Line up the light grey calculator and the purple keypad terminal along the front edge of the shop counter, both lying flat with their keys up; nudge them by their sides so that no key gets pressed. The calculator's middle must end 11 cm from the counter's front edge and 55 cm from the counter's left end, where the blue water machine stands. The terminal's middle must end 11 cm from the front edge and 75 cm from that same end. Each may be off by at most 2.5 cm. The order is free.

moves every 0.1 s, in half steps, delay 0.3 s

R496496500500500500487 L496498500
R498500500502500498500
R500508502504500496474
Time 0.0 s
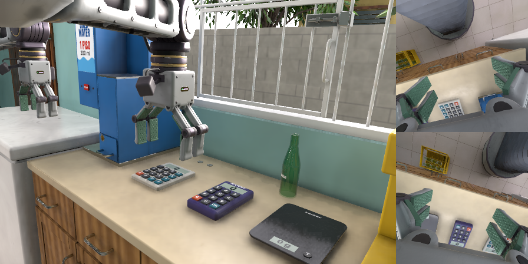C515 R488542380500600500427500568112e448486287 L390546454499600500426499568112e304502503

R500524506508500492500
R502540510515500487487
R501546512517500485500
R502540510515500485500
R502536510513500487500 L498496500
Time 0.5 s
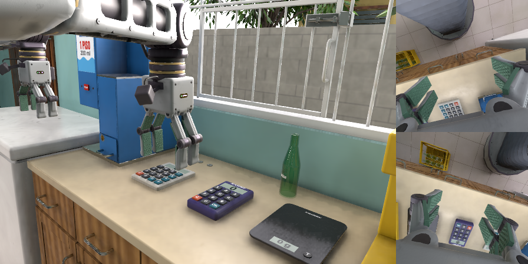C515 R489548381505600506427500568078e448491284 L390546454499600500426499568112e304502503

R502534510513500487500e499550480
R503544516517500485487e495522488
R509556526521498481500e492502492
R511560531521498481500
R511544529515500487500
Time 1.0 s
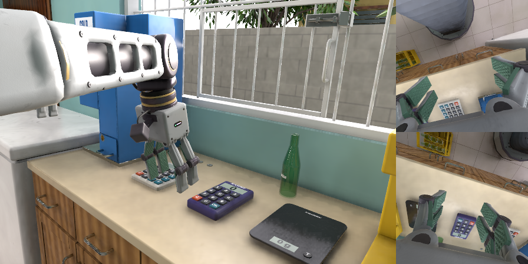C515 R491560385518596519427500568065e448504278 L390546454499600500426499568112e304502503

R511526525508500492500
R511520523506500494500
R511518521506500494500
R511516519504500494500e509616516
R509516520504502494500e505598516
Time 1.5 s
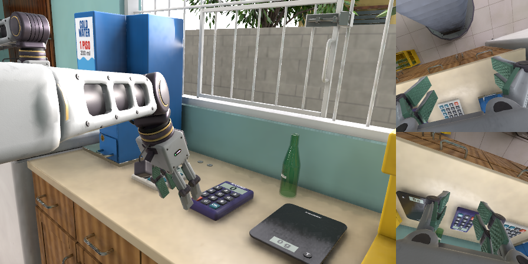C515 R495571393528591531426500568060e450513279 L390546454499600500426499568112e304502503

R513514529e509590530
R516512535502500498500
R518508539
R518508539
R520508543
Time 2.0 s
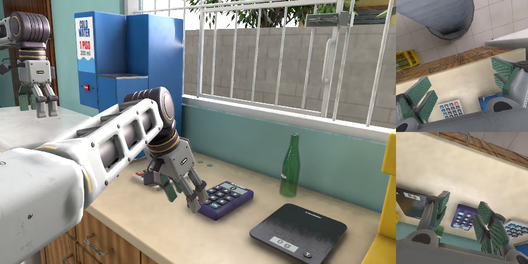C515 R499576400531589534427500568060e452537285 L390546454499600500426499568112e304502503

R527506553498500500500
R535506566496500502500
R540506578496500502500
R546508588496502504500e518536625
R548508592496502504500e514524633
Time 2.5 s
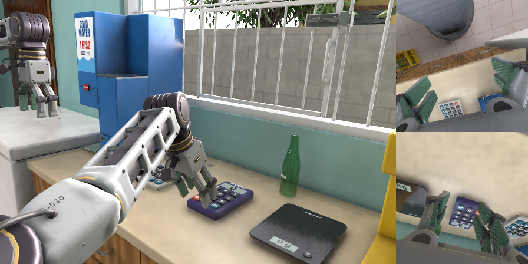C515 R507578413529590532426500567060e456552303 L390546454499600500426499567112e304502503

R549508596494500504500e510508635
R548506590496500502500
R544506582496500502500
R542506574
R537504566498502500500
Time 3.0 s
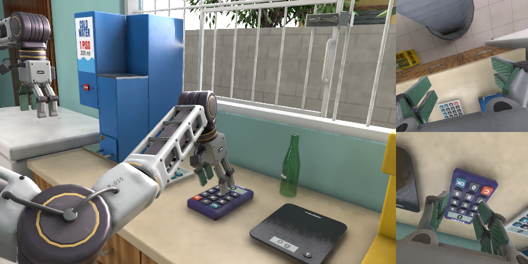C515 R520581438525593528426499567060e460556336 L390546454499600500426499567112e304502503

R533504560498502502500
R524502545498500500500
R515500527
R508498508500502498500
R504496500
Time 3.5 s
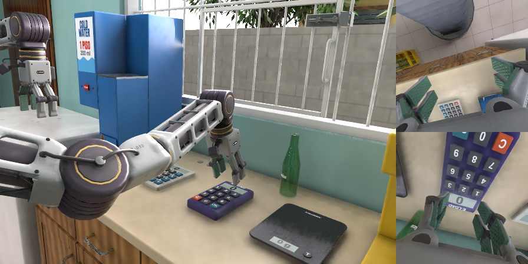C515 R530583455522594525426500567060e459548360 L390546454499600500426499567112e304502503

hold
hold
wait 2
R496496498
R494494498
R494492498
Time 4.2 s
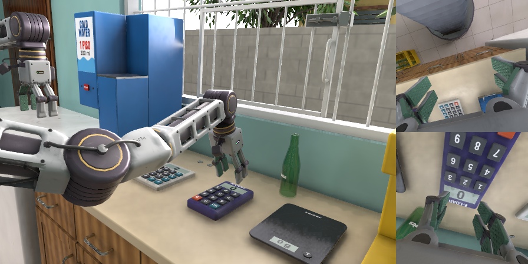C515 R531584457523594524427500568060e458546362 L390546454499600500426499567112e304502503

R496494498
hold
hold
R504498506502500498500
R511498517504500496500
R524502533510500490500
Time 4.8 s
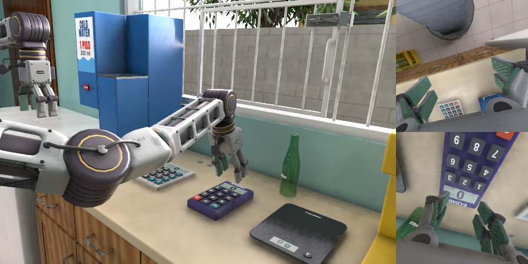C515 R531583456523594525427500568060e458547362 L390546454499600500426499568112e304502503

R534504546513498487500
R528504537511500488500
R519498525508500492500
R511500517506500494500
R513498515506500494500e499464516
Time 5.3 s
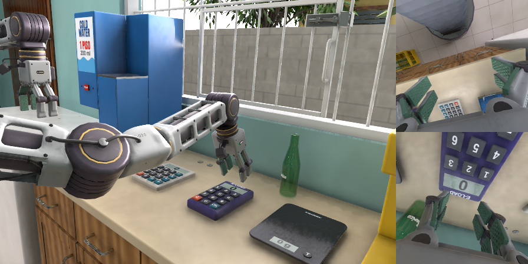C515 R537585464528591531426500567060e457542368 L390546454499600500426499568112e304502503

R509502518506500494500e497462522
R513502513506500494500e497462524
R508506510e491468526
R504514502504500496500e495476520
R498518502e493480518
